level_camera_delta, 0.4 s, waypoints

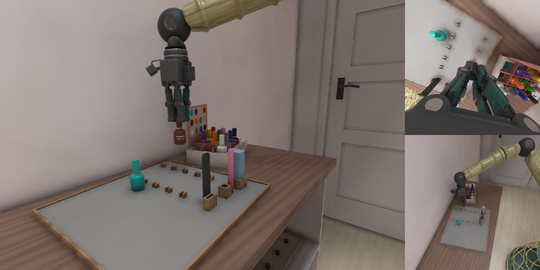R -69 73 613, 0 100 0, 44 0 90, 12. Camera 256, -1 21 98, 100 3 0

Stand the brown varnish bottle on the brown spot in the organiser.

R582514606501500500488
